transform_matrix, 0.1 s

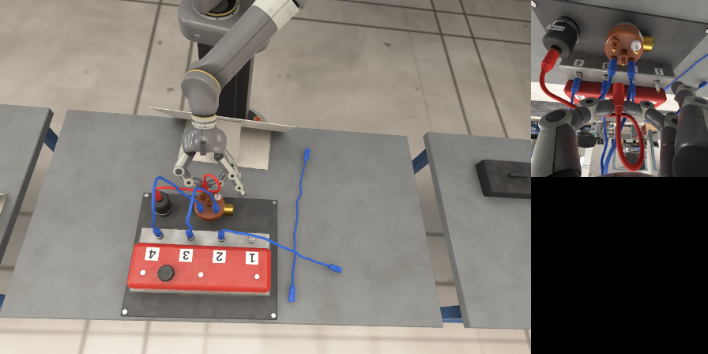R 617 106 213, 59 13 -80, -23 97 -1, 11, tips 0 -20 157, 30 94 177, 0 15 160, -30 99 175. Base. Camera 955 244 1055, -43 2 -90, -18 98 11
matrix: -0.774 -0.230 0.590 0.617 -0.190 0.973 0.130 0.106 -0.604 -0.011 -0.797 0.213; gripper: 0.011; thumb: 0.000 -0.020 0.157; index: 0.030 0.094 0.177; middle: 0.000 0.015 0.160; ring: -0.030 0.099 0.175
base: 0.000 0.000 0.000

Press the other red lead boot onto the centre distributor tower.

matrix: -0.796 -0.186 0.576 0.624 -0.144 0.982 0.119 0.113 -0.588 0.012 -0.809 0.181; gripper: 0.000; thumb: 0.000 -0.004 0.147; middle: 0.000 -0.014 0.140
